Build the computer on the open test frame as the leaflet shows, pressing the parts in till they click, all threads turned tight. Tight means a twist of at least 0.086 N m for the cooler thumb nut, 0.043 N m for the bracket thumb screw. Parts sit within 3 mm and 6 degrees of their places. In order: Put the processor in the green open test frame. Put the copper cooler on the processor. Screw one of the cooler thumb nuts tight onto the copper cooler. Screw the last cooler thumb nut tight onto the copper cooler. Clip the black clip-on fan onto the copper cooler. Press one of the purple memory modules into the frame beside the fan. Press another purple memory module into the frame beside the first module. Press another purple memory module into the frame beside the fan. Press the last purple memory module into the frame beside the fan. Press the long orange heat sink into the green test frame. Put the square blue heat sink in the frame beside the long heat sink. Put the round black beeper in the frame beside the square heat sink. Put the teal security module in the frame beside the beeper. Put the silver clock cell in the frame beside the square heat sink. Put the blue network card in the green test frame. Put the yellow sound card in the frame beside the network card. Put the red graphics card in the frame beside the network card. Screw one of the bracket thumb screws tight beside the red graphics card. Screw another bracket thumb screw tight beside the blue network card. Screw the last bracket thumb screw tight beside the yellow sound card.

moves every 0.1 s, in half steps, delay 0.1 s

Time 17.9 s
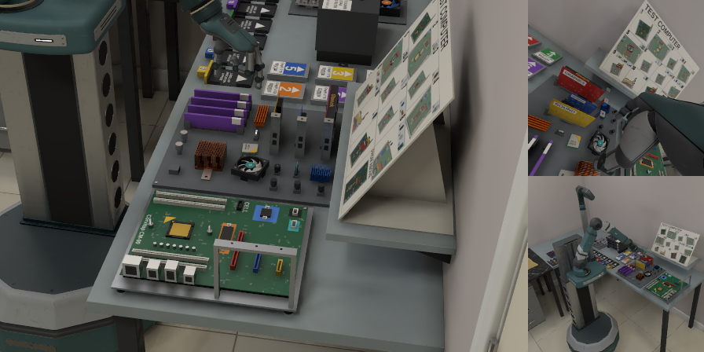C537 R488715614500600500589500455051t515501624i515592626m506543574e401604650

B555500500
B562500500
B565500501
B565500501
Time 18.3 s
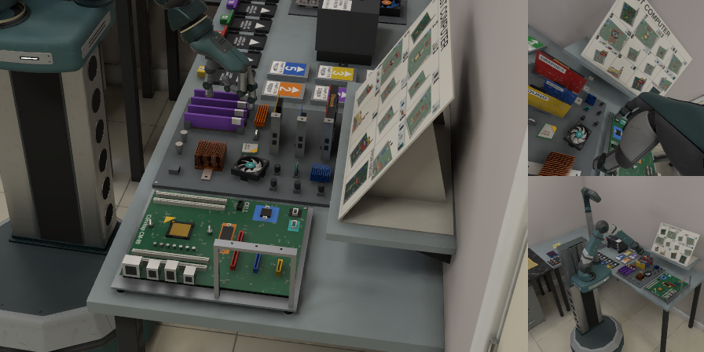C537 R485715594500600500589500455051t515501624i515592626m506543574e398604633

B562500501
B555500500
B545500500
B532500500
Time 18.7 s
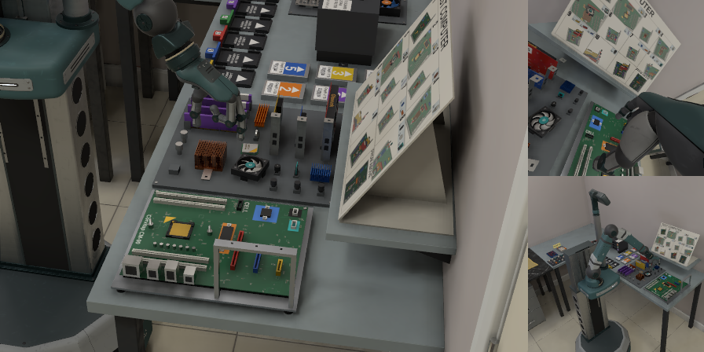C537 R480715566500600500589500455051t515501624i515592626m506543574e393604604

B518500500
B506500503
B500500510
B499500517
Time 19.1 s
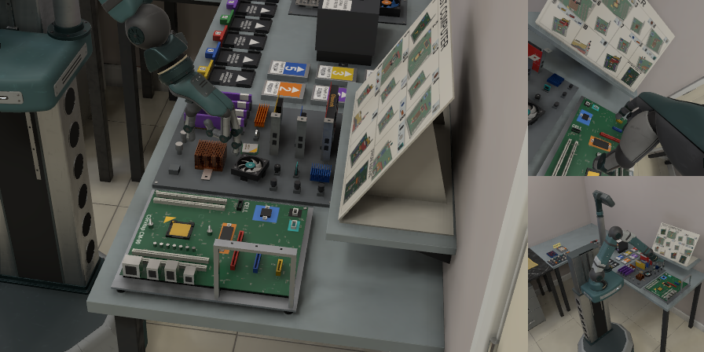C537 R479715560500600500589500455051t515501624i515592626m506543574e393604599

B500500514
hold
hold
hold
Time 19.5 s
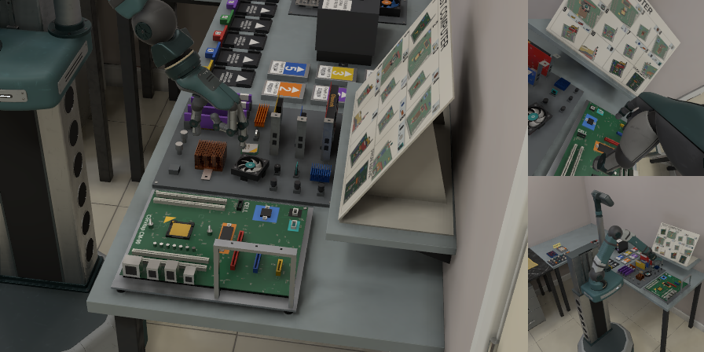C537 R481715565500600500591500458051t515501624i515592626m506543574e394604600

hold
R500512523501496502500
R501526548502492501500
R502538572503488503500
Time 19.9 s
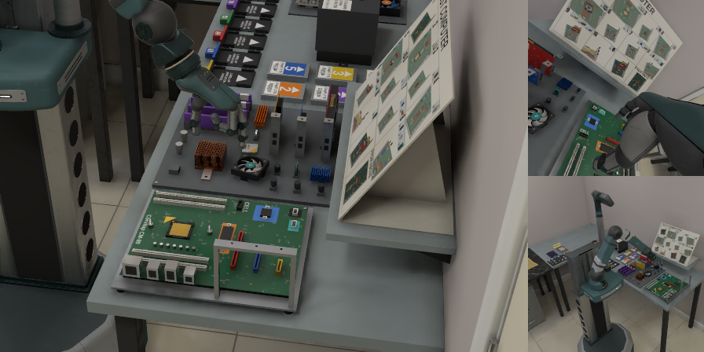C537 R481717567499600500592501460051t515501624i515592626m506543574e394604601

R504546586505486503500
R505552596505484503500
R506552600505484503500
R508552600505484503500
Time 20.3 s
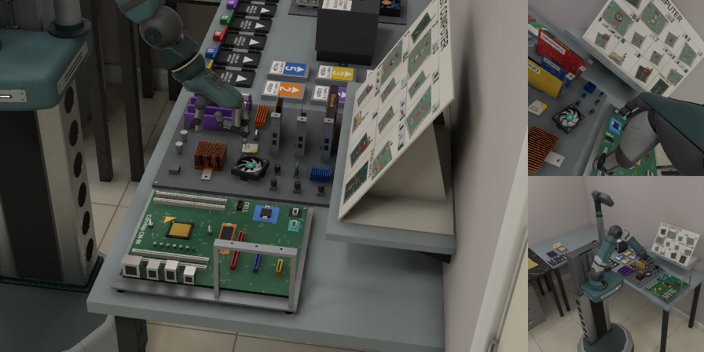C537 R482726585497600503595503469051t515501624i515592626m506543574e399606604

R509554597503484503500
R514558594503482503500
R519560588503482503500
R522558577502486501500
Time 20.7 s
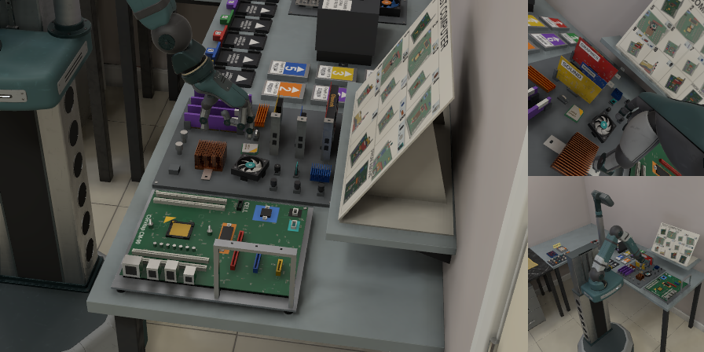C537 R484738604494600504598507481051t515501624i515592626m506543574e407611610

R524552562502488499500
R519538544500490500500
R513526530
R504512515501498498500
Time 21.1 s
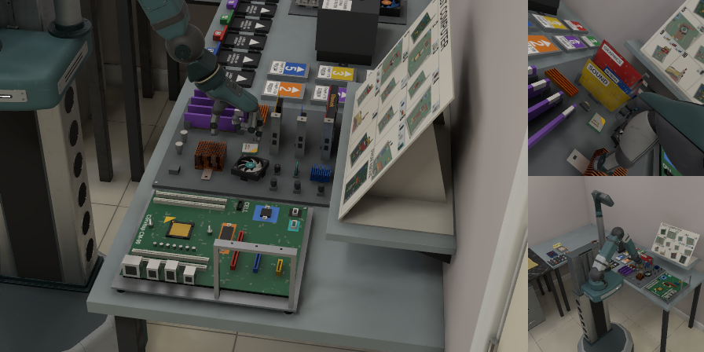C537 R488748615493600504599508489051t515501624i515592626m506543574e416618615

hold
R501498502
hold
R501502504
R506516513500496500500
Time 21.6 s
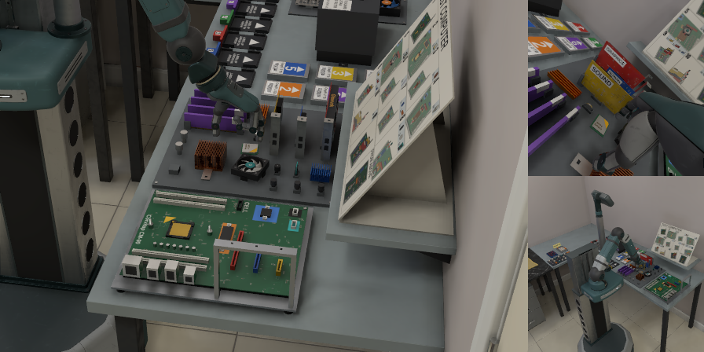C537 R489749616494600504599507490051t515501624i515592626m506543574e417620616

R511530524
R510536520500496500500
R502532508
R498518501500500500500
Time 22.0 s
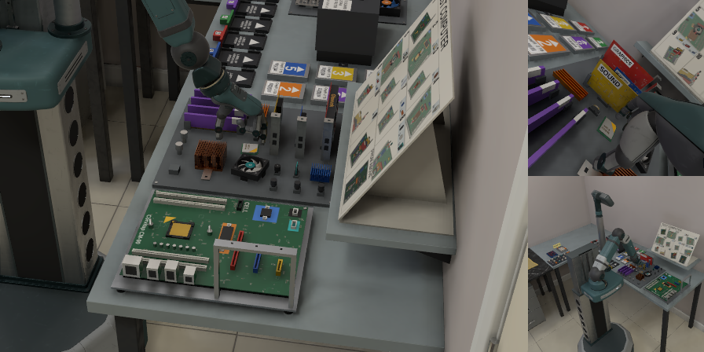C537 R490754619493600504599507492051t515501624i515592626m506543574e420623617

hold
R500500500
R500500500
hold
R498500501
R494500500
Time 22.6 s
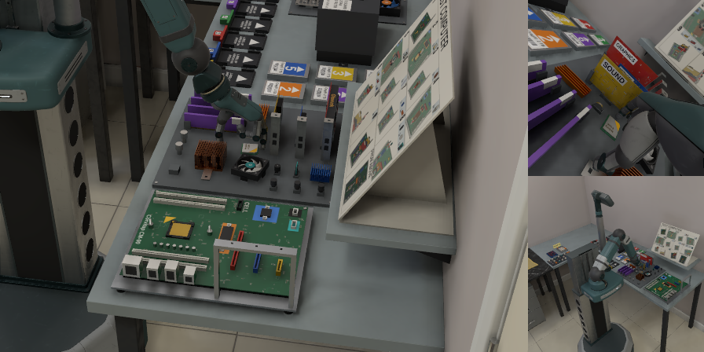C537 R490756620493600504599507492051t515501624i515592626m506543574e422625617

R492500500
R490500501
R490500501
R488500501
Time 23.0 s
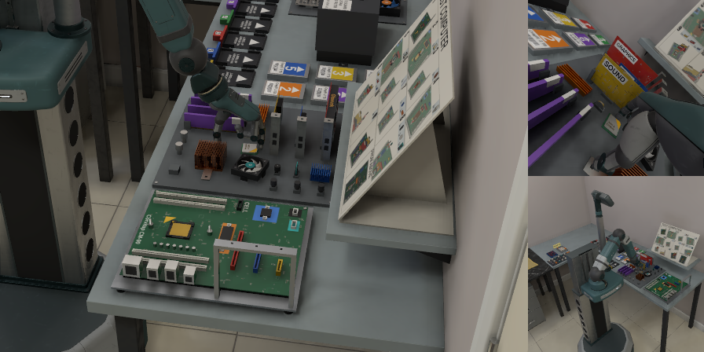C537 R489756620494600504599507492051t515501624i515592626m506543574e421625617

R488500501
R490500501
hold
hold
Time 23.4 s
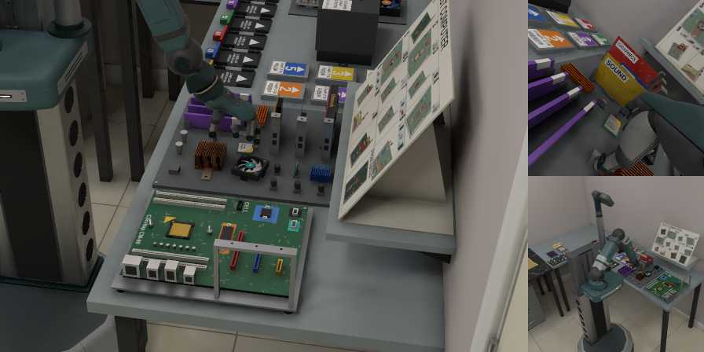C537 R487756620493600504599507492051t515501624i515592626m506543574e421624617

R502496499
R504490499
R506484498
R506482500
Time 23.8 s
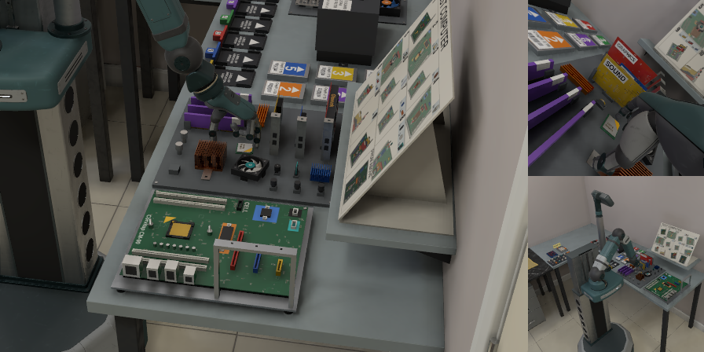C537 R487755620493600504599507492051t515501624i515592626m506543574e420623617

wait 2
R500500500
hold
Rt500507500i500495500
R502500501t500513500i500489500
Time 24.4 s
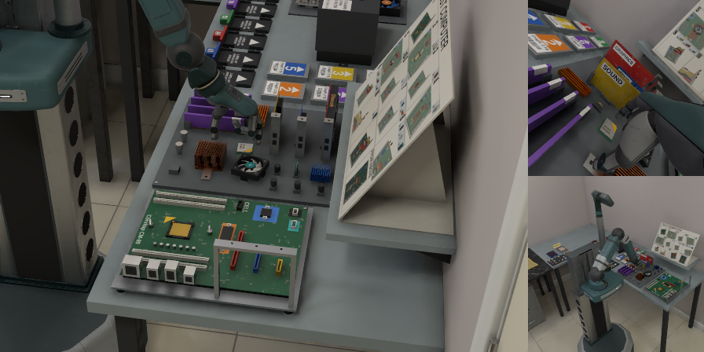C537 R488753620493600504599507492051t515501624i515592626m506543574e419622617

R504500501499500498500t500513500i500489500
R507500502t500512500i500489500
R507500502501500496500t500510500i500488500
R507500502t500499500i500499500
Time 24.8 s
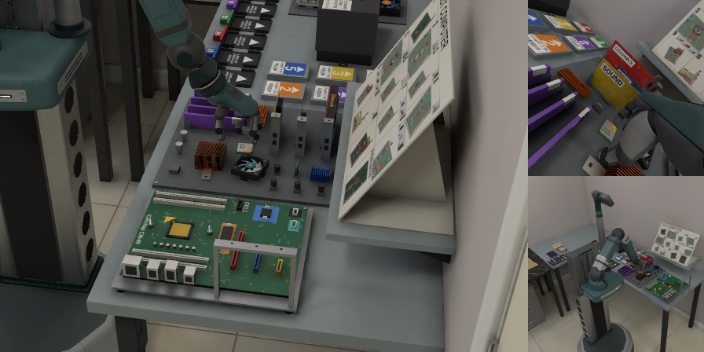C537 R489753620494600504599506492031t515515624i515580626m506543574e420622617

R505502503501502498500t500503499i500495499m500500498
R507500502501502498500t500502500i500496500m500501500
R507500502i500495500
R507502502501500496500t500503500m500500501
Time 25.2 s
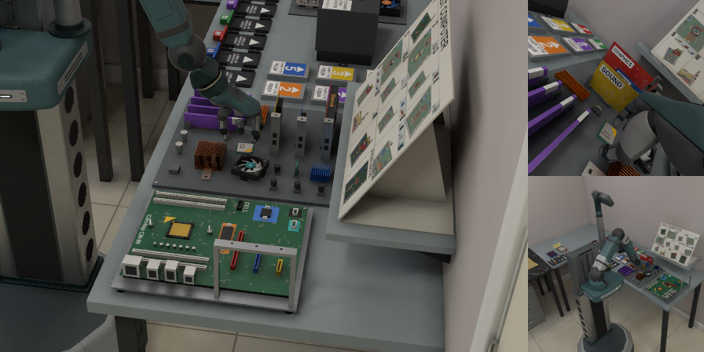C537 R490754620496600505600504491023t515520624i515573625m506543573e420623617

R507504502i500497499
R509504502501500496500t500506499i500493498m500500498
R509506504501500496500t500501500i500498500m500499500
R505512503t500503500i500496500m500500499
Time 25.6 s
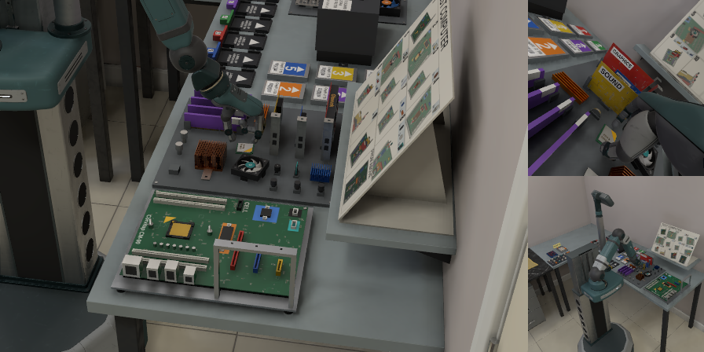C537 R492754621499600505600501491016t515524624i515567624m506544573e421625618

R502518501t500499501i500504501m500500501
R502514499
R500506500
hold
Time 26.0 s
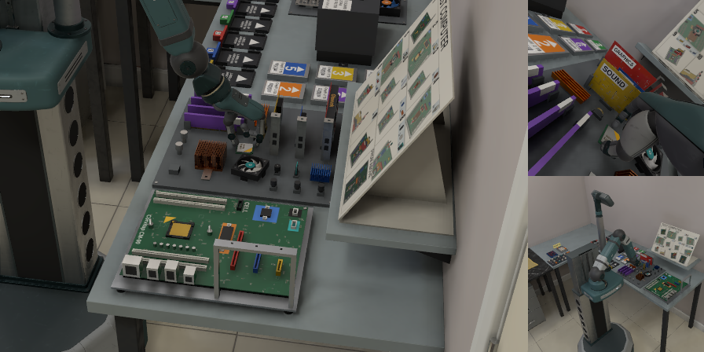C537 R493757621500600506600500491018t515524624i516570625m506543574e423627618

hold
Rt500506500i500496500
hold
Rt500506500i500495500
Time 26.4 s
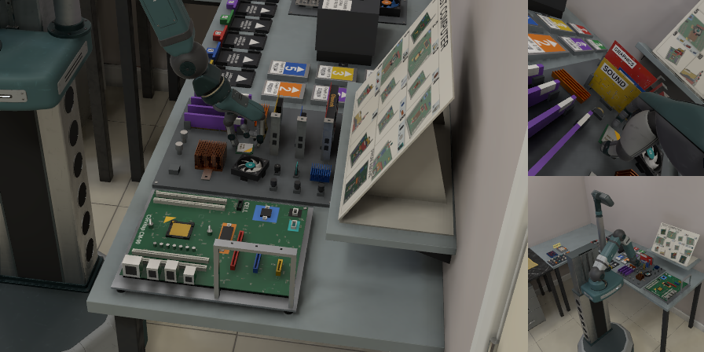C537 R493757621500600506600500491017t515525625i516570625m506543574e423627618

Rt500501500i500499500
Rt500504499i500496499
Rt500506498i500494498m500500497
Rt500508498i500493498
Ri501494499m500500497
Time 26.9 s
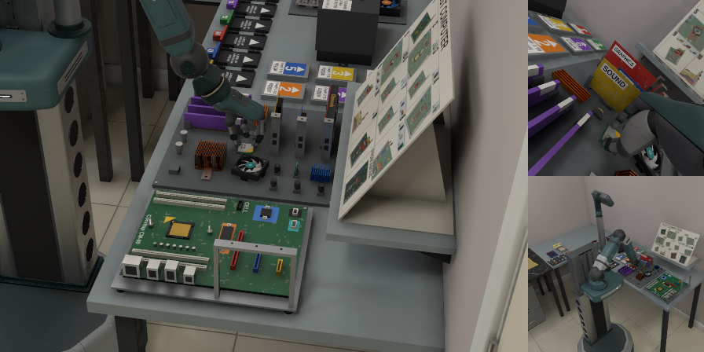C537 R493757621500600506600500491008t515531624i516565625m506543573e423627618

Rt501506499i501495499m500500497
Rm500500497
Rm500500497
Rm500500497
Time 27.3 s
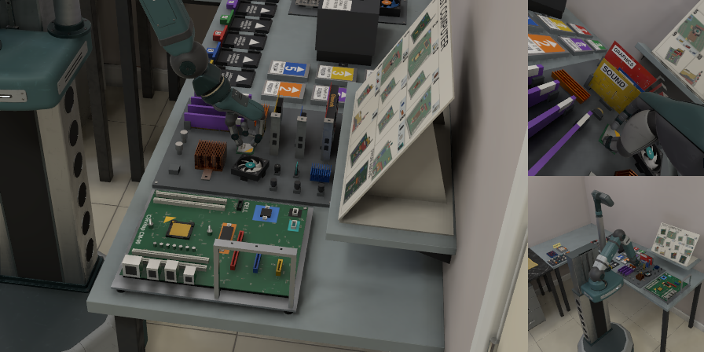C537 R493757621500600506600500491006t516533624i516563625m506544569e423627618

hold
R500498500m500500497
R500484500
R500470500498498501500
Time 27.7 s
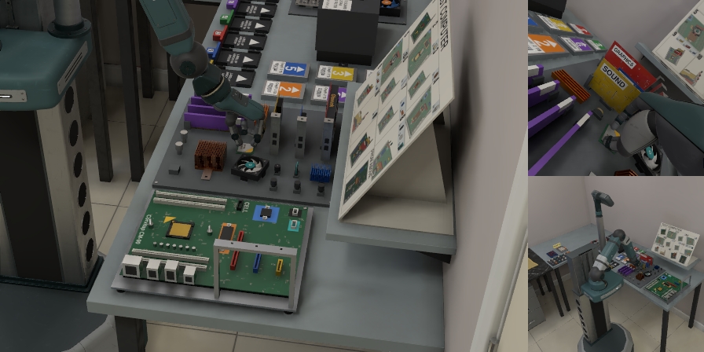C537 R493757621500600506600500491006t516533624i516563625m507544566e423626618

R498470501491488507500m500501498
R496482501484478511500
R494490500481470514500
R494492500482468516500
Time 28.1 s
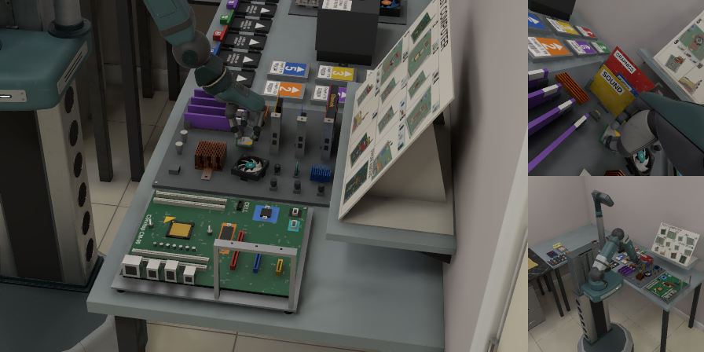C537 R492752621496600500600504499006t516533624i516563625m507544563e420623618

R494494500482468516500
R494494500484468515500
R492496500484468515500
R492494500484466515500
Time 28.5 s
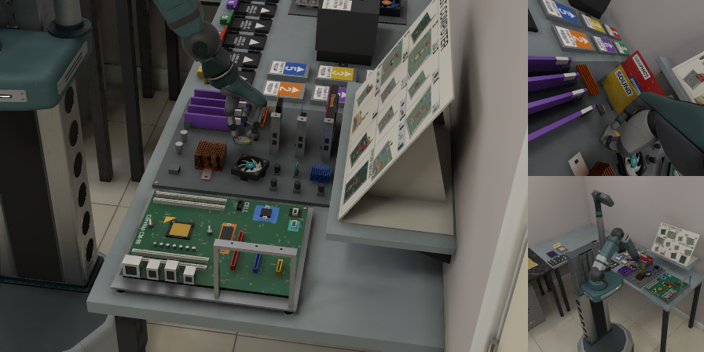C537 R491751620487598485597516520006t516533624i516563625m507545563e419622619

R492496500485466515500
R494496500486466517500
R492496500486466517500
R492494500487466514500
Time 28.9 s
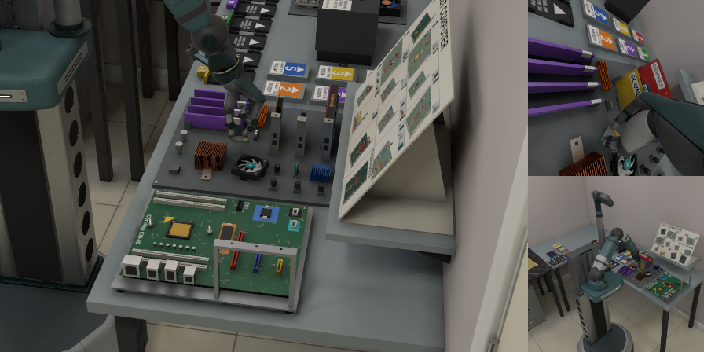C537 R489750620482594470587529540006t516533624i516563625m507545563e420623620

R492494500489466513500
R491496498490466515500
R491496498490464515500
R491496498492464515500
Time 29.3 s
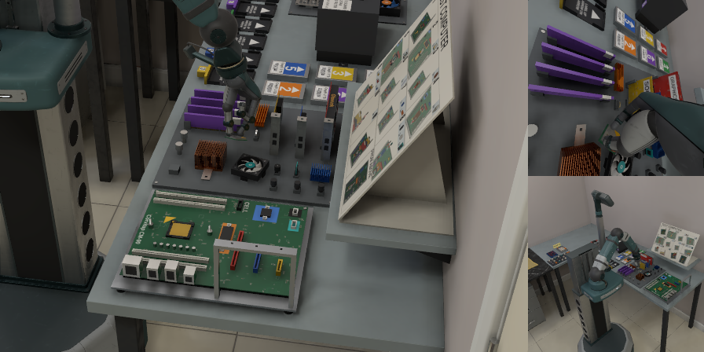C537 R487749619481589458571542557006t516533624i516563625m507545563e420623620

R491496498492464515500
R491496498492464515500
R491496498494464516500
R489496499494464516500
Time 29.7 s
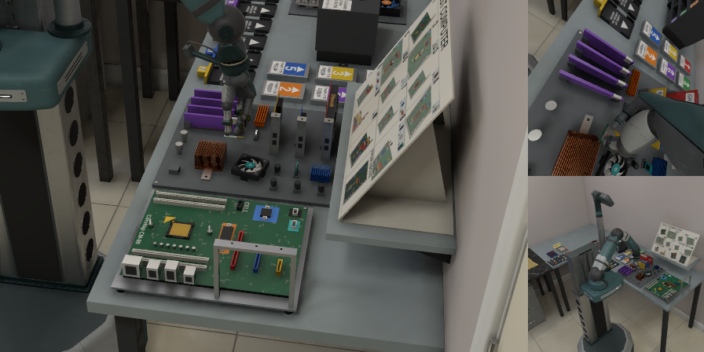C537 R485748618485584447546553571006t516533624i516563625m507545563e421625621

R489496497496464516500
R491494496496464514500
R491494496498464515500
R489496497498464515500
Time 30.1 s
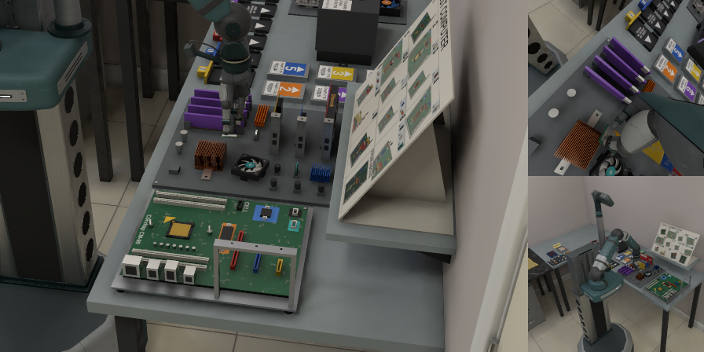C537 R484747617490581442523559578006t516533624i516563625m507545563e422626622

R489496497498464515500
R489496497501464516500
R491494496501464516500
R491494496503464516500
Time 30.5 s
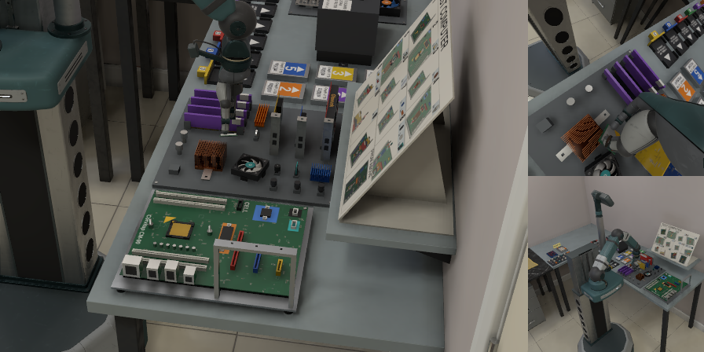C537 R482746617497580440496560580006t516533624i516563625m507545563e423627622

R489494497503464516500
R489494497504466515500
R491494496504466515500
R490496495507464517500
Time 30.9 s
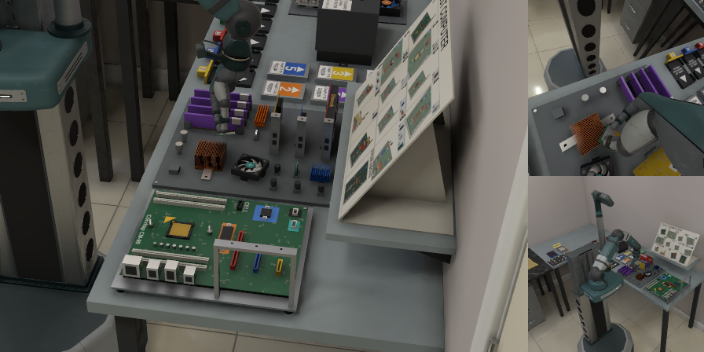C537 R480745616504581441469557576006t516533624i516563625m507545563e424628622

R490496495507464517500
R490494495509466516500
R491492496509466516500
R491492496511466516500
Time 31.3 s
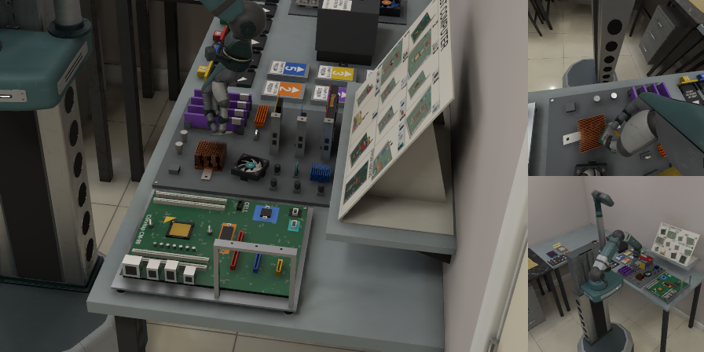C537 R478744615508585447444548568006t516533624i516563625m507545563e425630622

R490494495511466518500
R490494495513468517500
R490494495513468517500
R490494495515468516500
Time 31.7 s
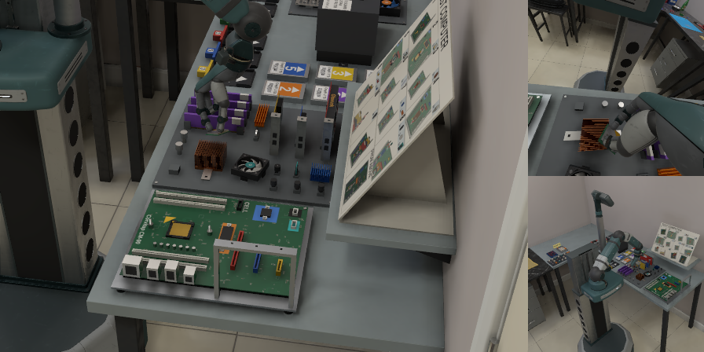C537 R476743614510590457424534555006t516533624i516563625m507545563e426631621

R492494494517468516500
R492494494517468516500
R492494494518470518500
R492494494520470517500
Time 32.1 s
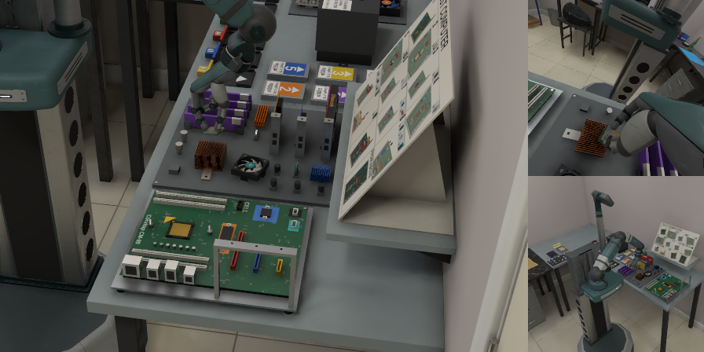C537 R474742613507596472408517536006t516533624i516563625m507545563e428634620

R493494496519474515500
R493496496517476514500
R495496497513482511500
R497498497510488507500
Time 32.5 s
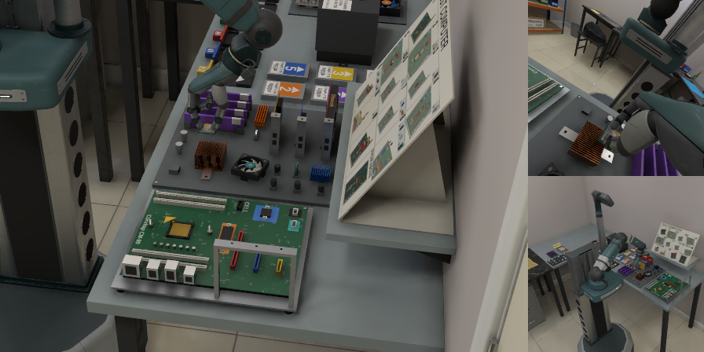C537 R473741613501599484402504522006t516533624i516563625m507545563e429636619

R498498499506494505500
hold
hold
hold
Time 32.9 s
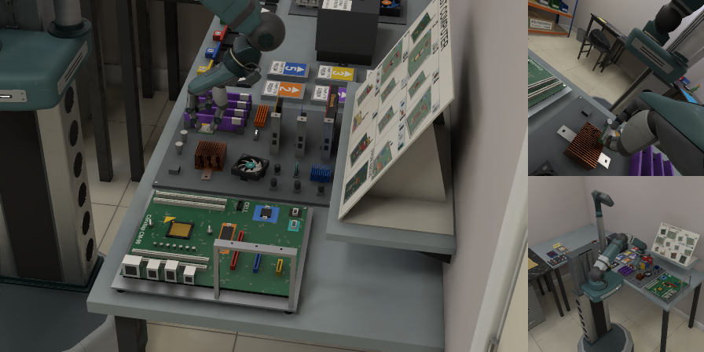C537 R472740612498599489401500516006t516533624i516563625m507545563e430637618

hold
B503500501
B511500500
B524500500
B537500500
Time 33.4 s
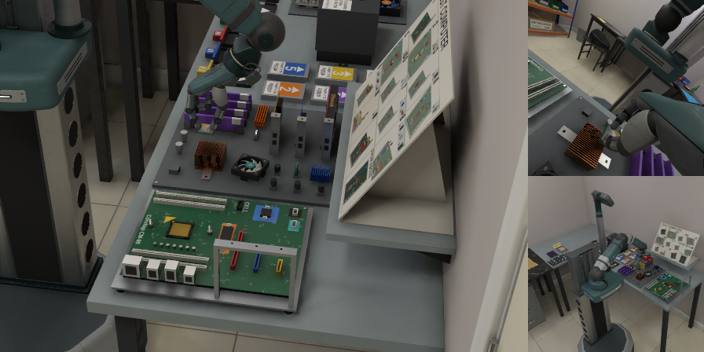C537 R472740611498599488401500516006t516533624i516563625m507545563e429637617

B548500500
B556500499
B563500499
B566500499
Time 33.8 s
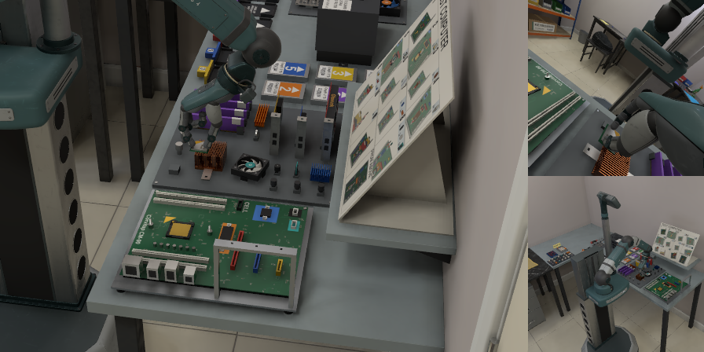C537 R470740593498599488401500516006t516533624i516563625m507545563e427638598

B567500499
B566500499
B562500499
B556500500
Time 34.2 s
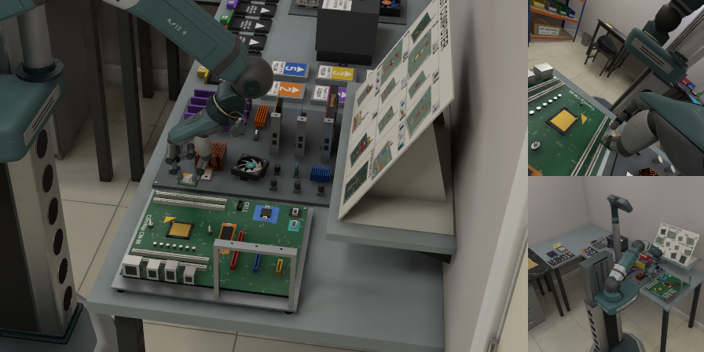C537 R466740565498599489401500516006t516533624i516563625m507545563e423637571

B546500500
B536500500
B523500499
B511500500
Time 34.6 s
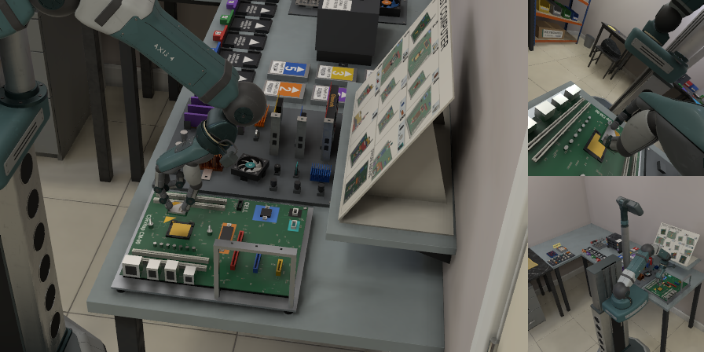C537 R463740545498599489401500516006t516533624i516563625m507545563e420637551

B502500505
B499500512
B499500514
hold
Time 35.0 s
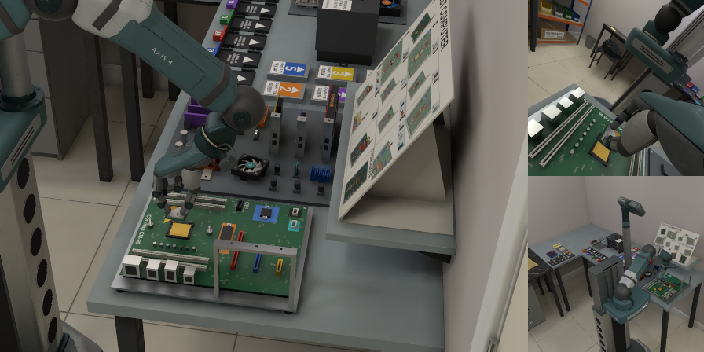C537 R463740544498599489401500515006t516533624i516563625m507545563e420637549

hold
hold
R501522496 B500500500
R502542493
